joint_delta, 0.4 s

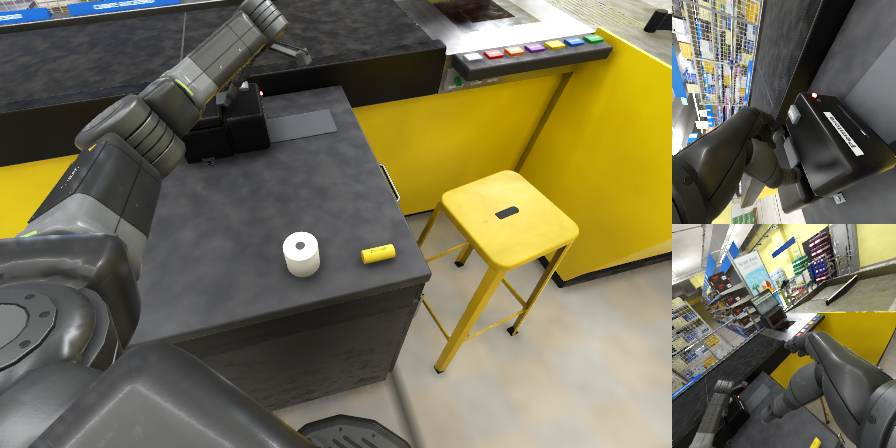R joints 112 21 -60 123 -125 88 -41, 387 81 473, 32 84 -44, 95 -31 9, 96, tips 15 -12 123, 21 106 124, 4 106 125, -13 107 122, -28 104 102. L joints 73 48 -53 55 18 -91 28, 550 622 125, -41 41 -82, -71 -71 0, 38, tips 15 -10 124, 15 -84 125, 6 -44 75, -10 -40 67, -22 -40 60. Torso joints 273. Camera 87 43 526, 52 34 -79, 52 -86 -3

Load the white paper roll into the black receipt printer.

R500501500500500500500500 L483511503510504510504501t500500500i500500500m500500500r500500500l500500500
